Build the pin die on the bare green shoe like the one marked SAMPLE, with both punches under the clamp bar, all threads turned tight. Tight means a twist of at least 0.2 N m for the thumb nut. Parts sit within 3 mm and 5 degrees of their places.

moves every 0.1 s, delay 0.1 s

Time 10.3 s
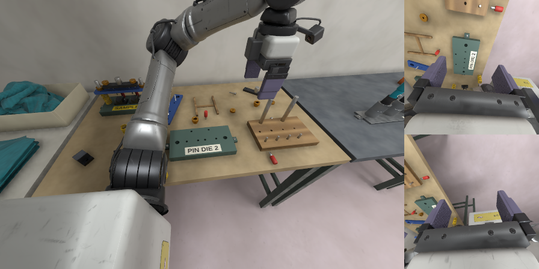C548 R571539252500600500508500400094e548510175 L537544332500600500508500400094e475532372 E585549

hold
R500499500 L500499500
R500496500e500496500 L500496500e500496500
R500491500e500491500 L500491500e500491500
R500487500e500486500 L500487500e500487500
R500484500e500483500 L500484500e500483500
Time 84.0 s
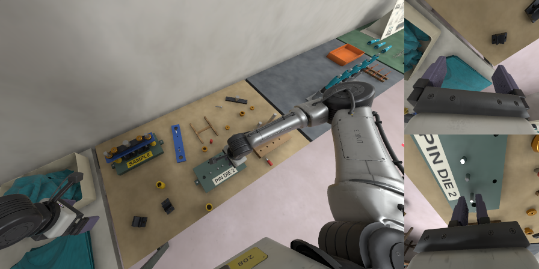C562 R536660299500600500449500586019e607577317 L406624244500600500590500457094e367560175 E476562

hold
hold
hold
hold
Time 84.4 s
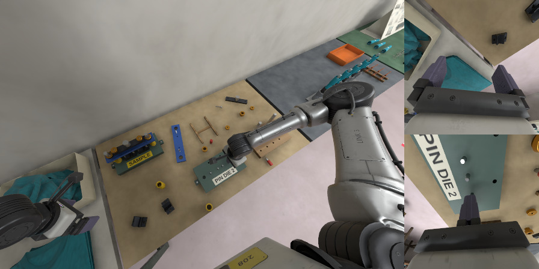C562 R536660299500600500449500586000e607577317 L406624244500600500590500457094e367560175 E476562

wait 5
R500502501
R500505501
R501508500500500499500
R502508498
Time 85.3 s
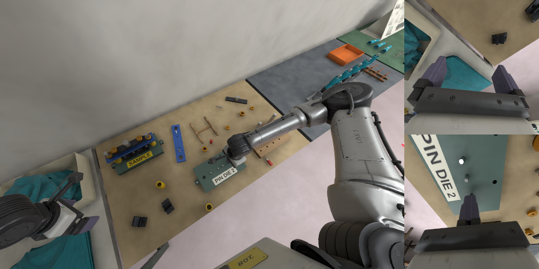C562 R536661299500600500449500586000e606577317 L406624244500600500590500457094e367560175 E476562

R502507498499500499500
hold
hold
R503510497
R503513496
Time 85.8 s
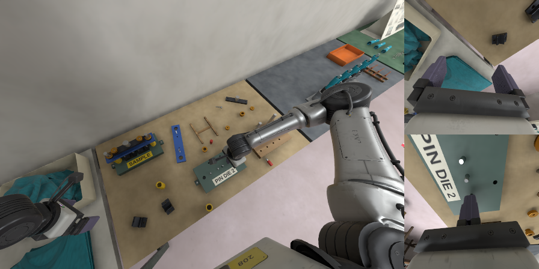C562 R536661299501600499449501586000e606578317 L406624244500600500590500457094e367560175 E476562

R503513496499500499500
hold
hold
R502515495499500498500
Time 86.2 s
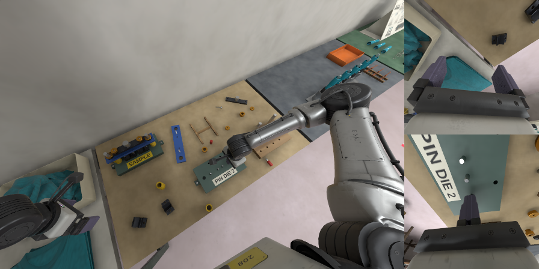C562 R536662299501600499449501586000e606578317 L406624245500600500590500457094e367560174 E476562

R501517494
R501517493
hold
R503514494
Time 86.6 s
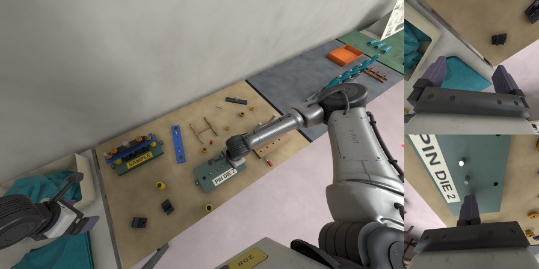C562 R535663299502600499449501586000e605579317 L406624245500600500590500457094e367560174 E476562

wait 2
R504517493
R505519492
R505519491
hold
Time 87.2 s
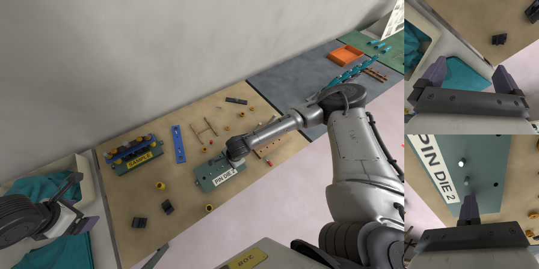C562 R536663299501600500449501586000e605579317 L406624245500600500590500457094e367560174 E476562

hold
R503510496499500500500
R501502499500500501500
R500495500
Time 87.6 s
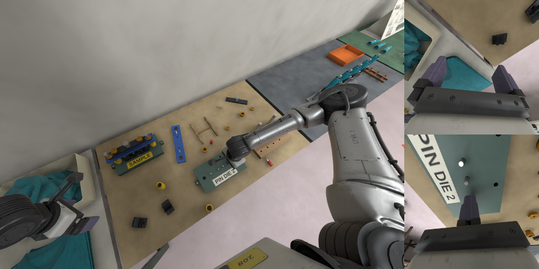C562 R536663299501600500449500586000e605579317 L406624245500600500590500457094e367560175 E476562

R500490501
R499491502
hold
hold
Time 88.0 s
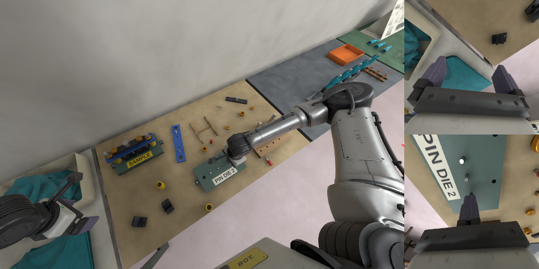C562 R536660299500600500449500586000e607577317 L406623244500600500590500457094e367560175 E476562

hold
R502488502500501500500 L503503513500496500460
R504475506e510482497 L508506526500492500500
R511466516500502500500 L521511532500487500500
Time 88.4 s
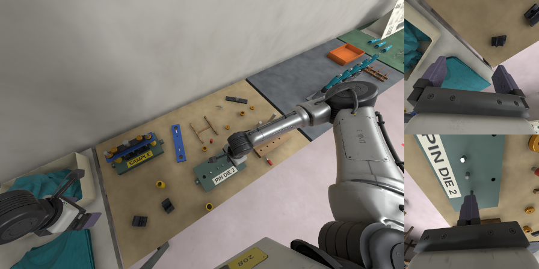C562 R536656300500600500450500587000e608576317 L407624248500600500592500461094e367559178 E476562

R518464525500503500500 L533517530501483500500
R523465529500504500500 L541522523501480500500
R524467531500504500500 L544524516500477500500e511504557
R524470532500504500500 L545524511500476500500
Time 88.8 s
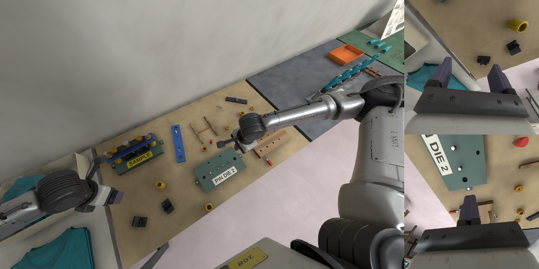C562 R544641311500600500454500589000e619566311 L422633260500600500599500487070e368558201 E476562

R524472532500504500500 L545525507500475500500
R520478526500503500500 L545526502500475500500
R514484519 L545527498500475500500
R507492510500501500500 L544528494501476499500
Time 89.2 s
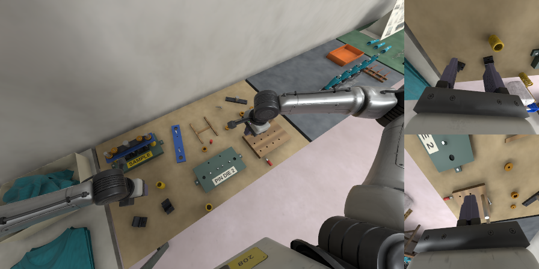C562 R553630323500600500458500591000e629563303 L442644262499600500597501524054e375564223 E476562

R502498503 L542529489501477499500e521533532
L536529480500479500500e520534525
L530528475500482500500
L519524478500488500500
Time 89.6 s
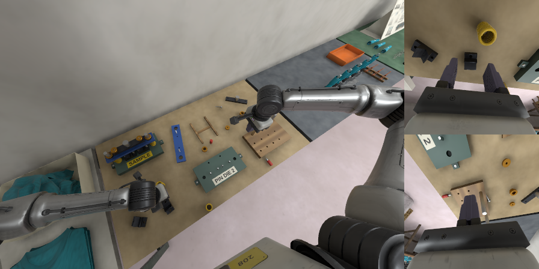C562 R555628325500600500459500591000e630562301 L459656256500600500584500554054e384578238 E476562

L508519483500493500500
L501511491
hold
hold
